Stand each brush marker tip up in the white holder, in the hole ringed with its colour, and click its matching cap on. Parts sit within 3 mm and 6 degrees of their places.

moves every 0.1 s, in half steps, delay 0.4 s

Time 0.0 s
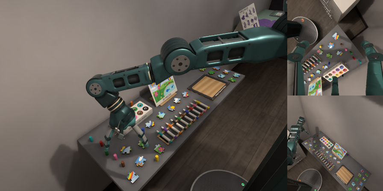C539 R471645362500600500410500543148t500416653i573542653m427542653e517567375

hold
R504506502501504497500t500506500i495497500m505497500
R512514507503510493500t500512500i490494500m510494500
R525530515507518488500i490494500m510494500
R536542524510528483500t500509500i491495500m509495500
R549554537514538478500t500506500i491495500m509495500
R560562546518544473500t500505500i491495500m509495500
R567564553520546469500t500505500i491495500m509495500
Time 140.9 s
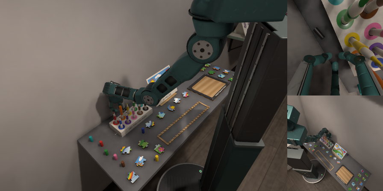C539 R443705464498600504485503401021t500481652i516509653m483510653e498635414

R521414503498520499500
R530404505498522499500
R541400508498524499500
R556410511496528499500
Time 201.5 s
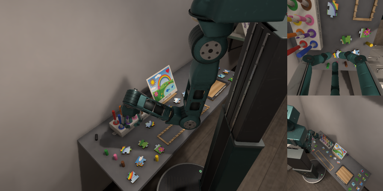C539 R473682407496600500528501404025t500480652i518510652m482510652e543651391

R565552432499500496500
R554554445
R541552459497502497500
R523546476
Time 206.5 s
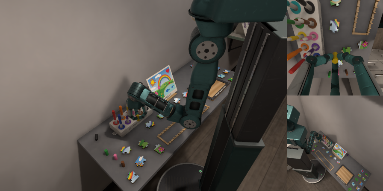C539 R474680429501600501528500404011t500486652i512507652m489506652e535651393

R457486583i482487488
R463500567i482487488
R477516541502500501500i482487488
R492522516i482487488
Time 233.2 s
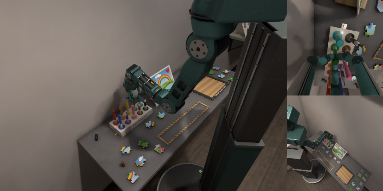C539 R467687468501600497544497410010t500488651i512507652m488507651e521646411

Ri470486478m529485478
Ri470486478m529485478
Ri470486478m529485478
Ri470486478m529485478
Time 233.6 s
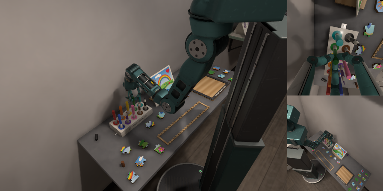C539 R467686468501600497544497410010t500488651i512507652m488507651e521646411

Ri470486478m529485478
Ri470486478m529485478
Ri470486478m529485478
Ri470486478m529485478
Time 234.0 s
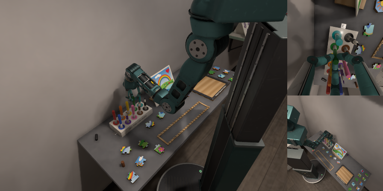C539 R467686468501600497544497410010t500488651i512507652m488507651e521646411

R500504500i470486478m529485478
R500508500t500515492i477489485m523489485
Rt500505498i491496496m509496496
R500502500t500499500i501500500m499500500
Rt500499500
Rt500499499i501501499m499501499
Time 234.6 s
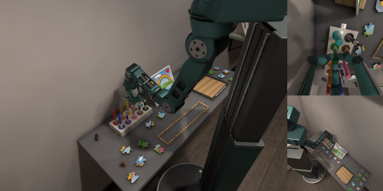C539 R467686468501600497544497410010t500488651i512507652m488507651e521646411

Rt500498499i501501499m499501499
Rt500495500i504502500m496502500
Rt500494500i504503500m495503500
Rt500495501m497502501
hold
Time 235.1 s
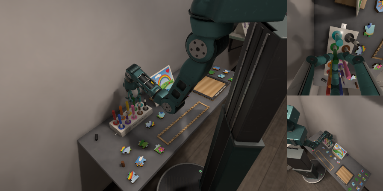C539 R467687468501600497544497410015t500486652i514508652m486508652e521646411

hold
R500494500
R500486500
R500474500i500500501
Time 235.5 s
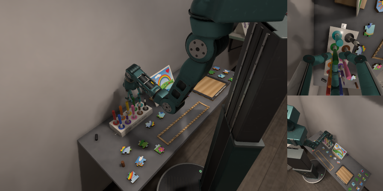C539 R467687468501600497544497410026t500479652i518510652m481511652e521646411

R500470500
R500480500
R500492500
hold
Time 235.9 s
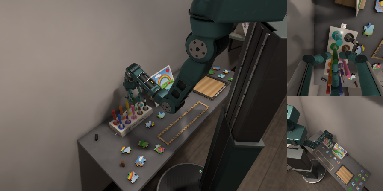C539 R468684468501600497544497410026t500479652i519511652m482511652e521646411

hold
R499490494
R498478482
R494472460
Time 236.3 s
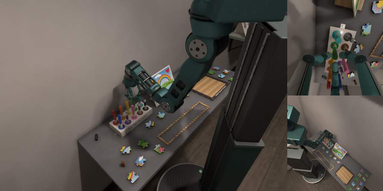C539 R468681468501600497544497410026t500479652i519511653m482511652e520645412

R492476436
R490484412
R488492396502500500500
R486500388
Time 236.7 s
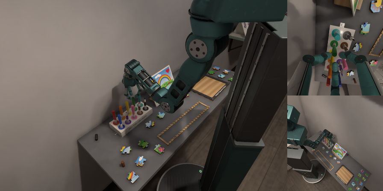C539 R467678464501600497544497410026t500479652i519511653m482511652e520646410

R486508388
R487514390
R487520390
R487524390
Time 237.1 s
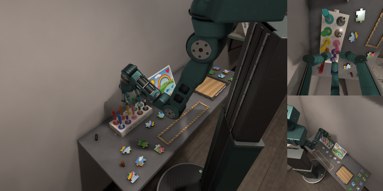C539 R464675444501600499544498410026t500479652i519511653m482511652e523648401

R487528390500502500500
R487532392
R487536392
R488540394
